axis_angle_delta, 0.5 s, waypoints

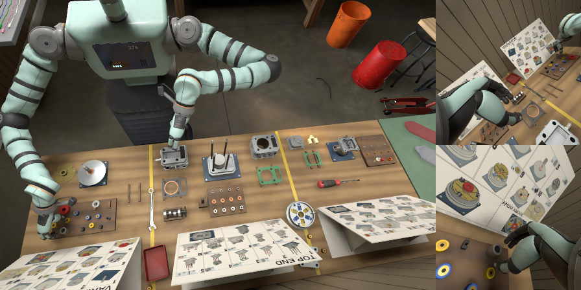R 601 -314 65, 0 0 -100, 87 -49 0, 35, tips 13 15 104, 17 63 105, 3 63 105. L 406 135 279, -5 -25 -97, -98 17 0, 30, tips 13 -18 105, 18 -61 105, 4 -60 105. Base. Camera 777 204 965, -43 10 -89, 14 99 5

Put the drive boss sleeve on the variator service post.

right position: 1.0 0.3 -2.5; rotation: 0.49 -0.30 -0.82 0.7; gripper: 3.6; thumb: 0.0 0.0 0.0; index: 0.0 0.0 0.0; middle: 0.0 0.0 0.0
left position: 0.1 0.0 0.0; gripper: 3.0; thumb: 0.0 0.0 0.0; index: 0.0 0.0 0.0; middle: 0.0 -0.1 0.0
